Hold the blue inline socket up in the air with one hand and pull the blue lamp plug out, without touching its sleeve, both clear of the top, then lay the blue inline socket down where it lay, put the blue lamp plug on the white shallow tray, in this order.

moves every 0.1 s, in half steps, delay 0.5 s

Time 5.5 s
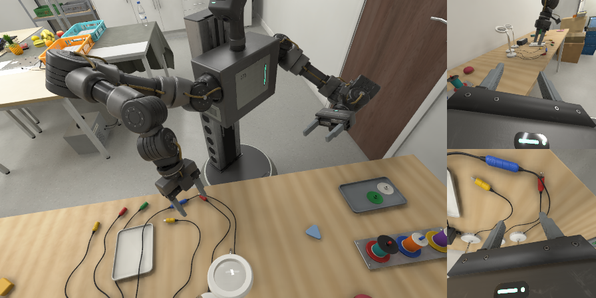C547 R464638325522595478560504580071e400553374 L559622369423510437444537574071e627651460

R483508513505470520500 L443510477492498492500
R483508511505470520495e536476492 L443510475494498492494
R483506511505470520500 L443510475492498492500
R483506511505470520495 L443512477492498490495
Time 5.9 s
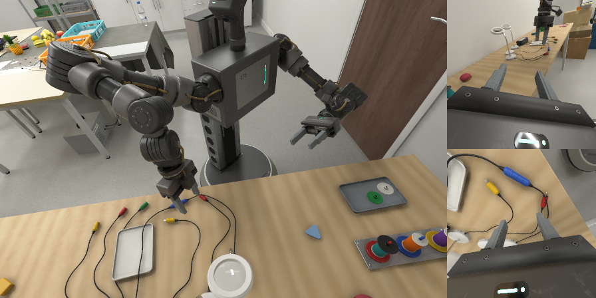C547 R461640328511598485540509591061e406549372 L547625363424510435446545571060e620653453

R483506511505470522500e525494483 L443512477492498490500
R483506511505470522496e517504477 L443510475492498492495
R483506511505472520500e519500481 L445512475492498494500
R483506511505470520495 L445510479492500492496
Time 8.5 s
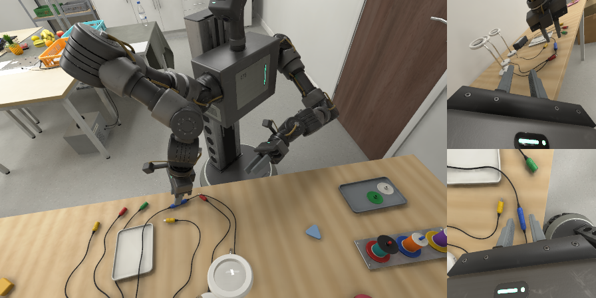C547 R447648335467594490461496592028e427543359 L508633346429512431454567559032e598651435

R500502500
R500502500500500500475
hold
hold
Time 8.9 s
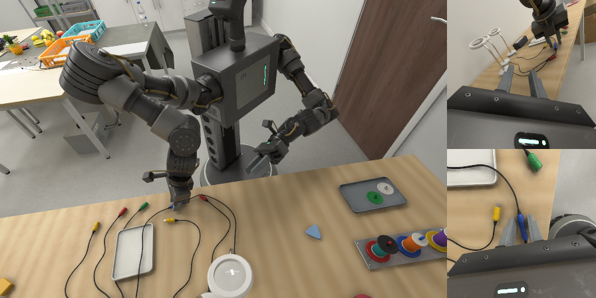C547 R444656334467594490461496592025e425548355 L508633346429512431454567559032e598651435

hold
hold
hold
R502492500
R508480500500498500500
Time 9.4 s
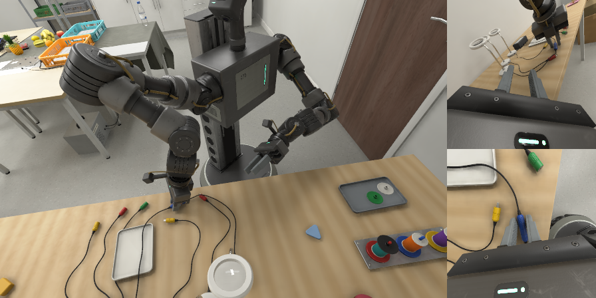C547 R444656334467594489461497592013e425548355 L508633346429512431454567559032e598651435

R516460497498496498500
R524446495498496498500
R540444490498492496500
R555454485498486494500e504490510
R569470479496482490500e510502494
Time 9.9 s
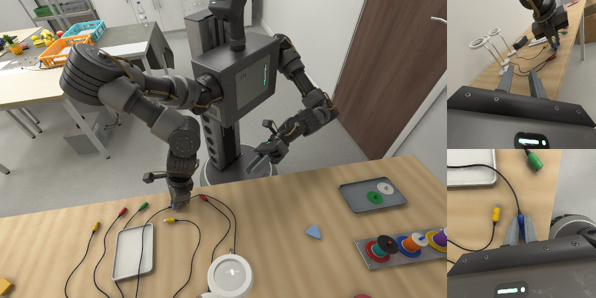C547 R444655334467594490461497592013e425547356 L508633346429512431454567559032e598651435

R579486474493480488500e523500485
R585492472493478488500e527510473
R585494474493478488500e525516471
R579496474493480488500
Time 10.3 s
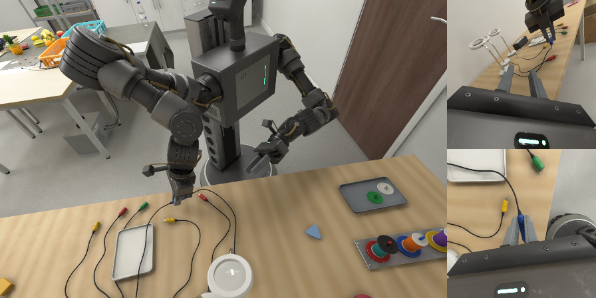C547 R451644332470594486456499590013e427541361 L508632347429512431454567559032e598651435

R571496476494482490500
R553496483496486492500e519504487
R532496490498492494500e503510490
R514498495e498510492
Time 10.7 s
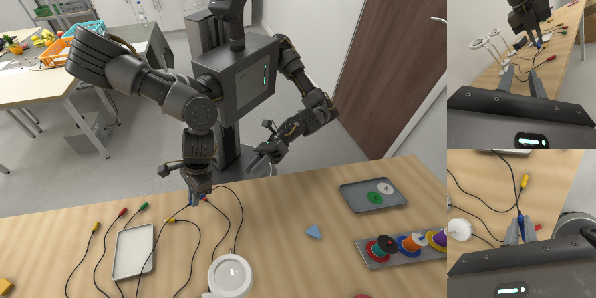C547 R468641327480596478443507582013e433543357 L508633346429512431454567559032e598651435

hold
hold
R500500502
hold
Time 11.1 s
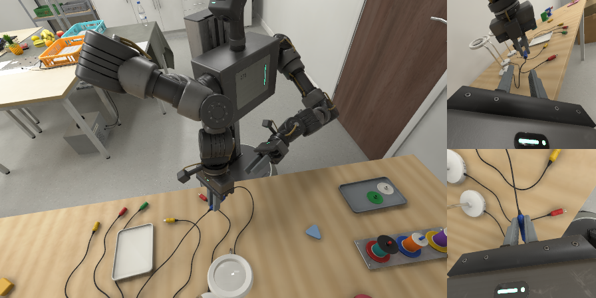C547 R482640323488596473435513575013e437543354 L508632346429512431454567559032e598651435

hold
L494502494498500500500e500494496
L485506487496500498500e495484488
L471510473494500496500e489470479
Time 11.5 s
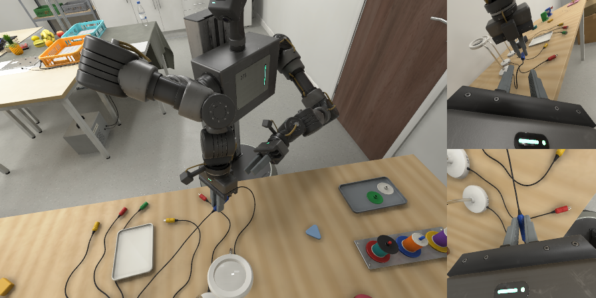C547 R483640322490596473434514574013e437544353 L508633346429512431454567559032e598651435

L460514462494502494497e482458469
L456514458494502492500e476452465
L458514458494500492500e470452465
L460512462494500494500e468456470
